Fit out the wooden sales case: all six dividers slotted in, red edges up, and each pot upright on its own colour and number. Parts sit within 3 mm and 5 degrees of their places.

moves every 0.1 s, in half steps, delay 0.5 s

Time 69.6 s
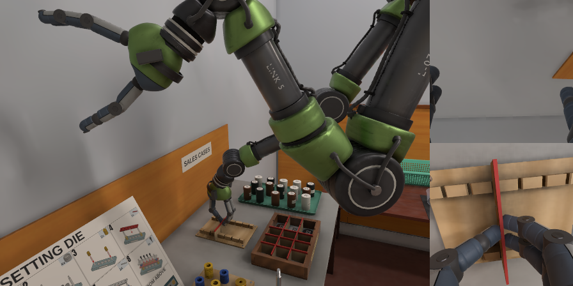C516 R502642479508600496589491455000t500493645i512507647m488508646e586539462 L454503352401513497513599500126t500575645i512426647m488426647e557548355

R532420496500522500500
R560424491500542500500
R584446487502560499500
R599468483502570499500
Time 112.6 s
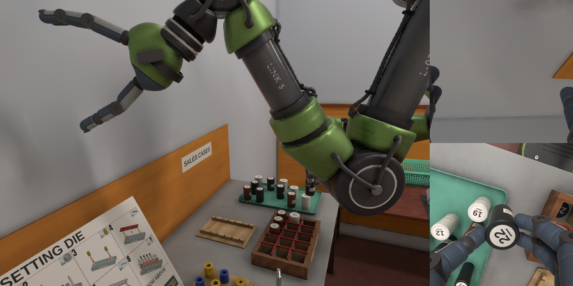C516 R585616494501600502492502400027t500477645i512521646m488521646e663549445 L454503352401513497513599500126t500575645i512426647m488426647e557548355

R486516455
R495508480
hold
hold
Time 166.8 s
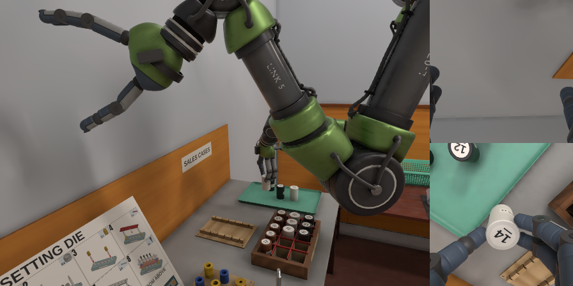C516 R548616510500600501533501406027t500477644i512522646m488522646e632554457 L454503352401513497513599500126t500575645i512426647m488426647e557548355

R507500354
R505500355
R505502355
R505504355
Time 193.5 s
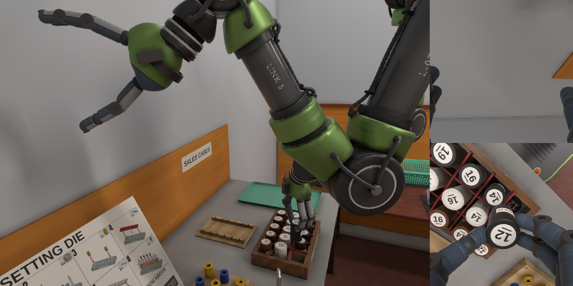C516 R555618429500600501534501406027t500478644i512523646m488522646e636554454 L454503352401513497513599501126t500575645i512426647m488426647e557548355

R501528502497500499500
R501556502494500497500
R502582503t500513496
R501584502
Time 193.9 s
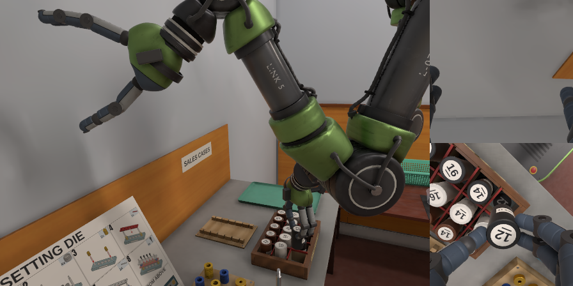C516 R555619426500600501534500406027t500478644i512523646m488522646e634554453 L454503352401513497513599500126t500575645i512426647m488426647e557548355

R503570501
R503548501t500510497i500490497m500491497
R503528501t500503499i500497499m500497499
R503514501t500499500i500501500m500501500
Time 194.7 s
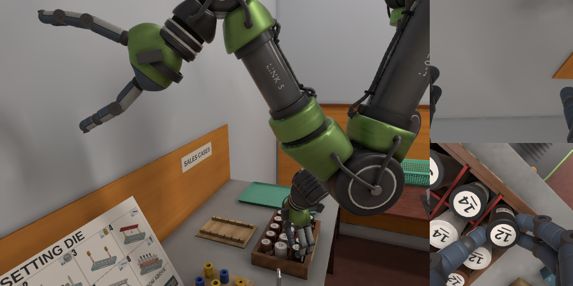C516 R554636426502600498534497406028t500477645i512523646m488522646e631553452 L454503352401513497513599500126t500575645i512426647m488426647e557548355

Rt500498500i500502500m500502500
Rm500502500
R503484501t500498501
R504456502
R503424514t500491500i500509500m500509500
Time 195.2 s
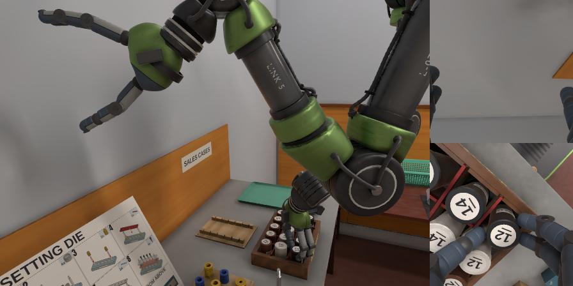C516 R554637426502600498534497406037t500473645i512527646m488526646e631553452 L454503352401513497513599500126t500575645i512426647m488426647e557548355

R505398536t500483500i500517500m500517500
R507388565t500476500i500524500m500524500
R511392593i500519500
R513404612503500501500
R514420626
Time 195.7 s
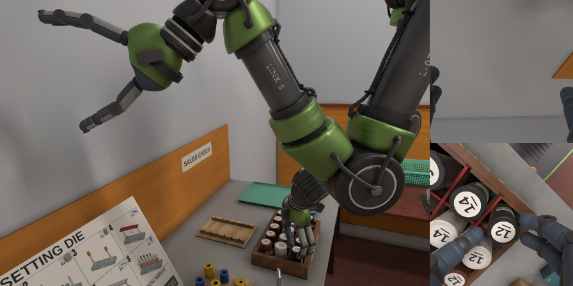C516 R555631427502600498534497406042t500470646i512529647m488529646e633554453 L454503352401513497513599501126t500575645i512426647m488426647e557548355

R515434636
R514446642
R514454646504502502500
R514458646
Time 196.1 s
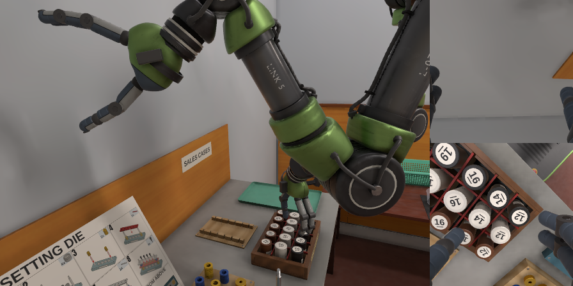C516 R555614439501600497534497406087t500448646i512551647m488551647e641554456 L454503352401513497513599500126t500575645i512426647m488426647e557548355

R515462648
R515464648
R514476637
R512494618505500502500
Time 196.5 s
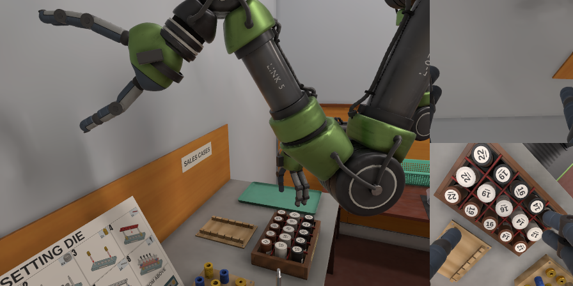C516 R557605461501600498533497406089t500446646i512552647m488553646e648553456 L454503352401513497513599500126t500575645i512426647m488426647e557548355

R507506586
R504510548
R503504521
hold
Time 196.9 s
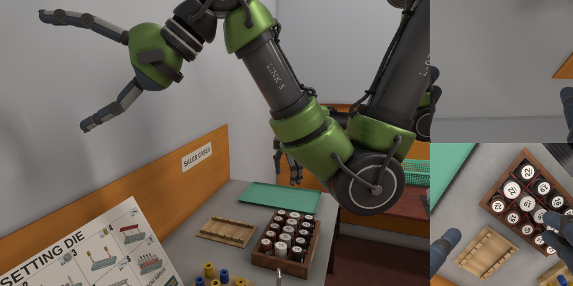C516 R559599484500600498533498406089t500446646i512552647m488553646e649553453 L454503352401513497513599500126t500575645i512426647m488426647e557548355

R503500501500500500500
hold
hold
hold
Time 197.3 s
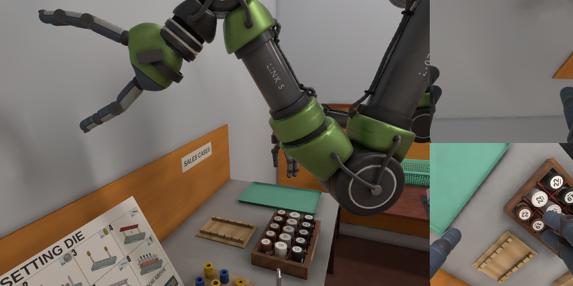C516 R560600495500600500533500406089t500446646i512552647m488553646e648553451 L454503352401513497513599500126t500575645i512426647m488426647e557548355

hold
hold
hold
hold
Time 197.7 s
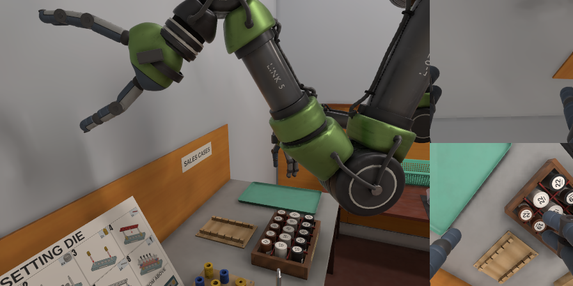C516 R560600495500600500533500406089t500446646i512552647m488553646e648553451 L454503352401513497513599500126t500575645i512426647m488426647e557548355

hold
hold
hold
hold
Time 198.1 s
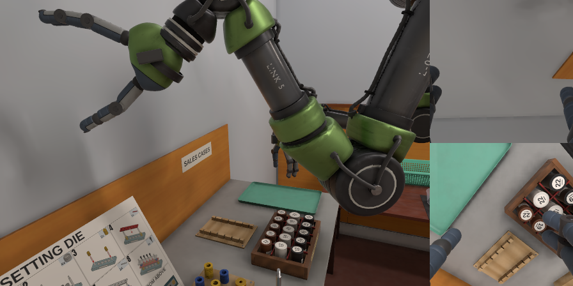C516 R560600495500600500533500406089t500446646i512552647m488553646e648553451 L454503352401513497513599500126t500575645i512426647m488426647e557548355

done
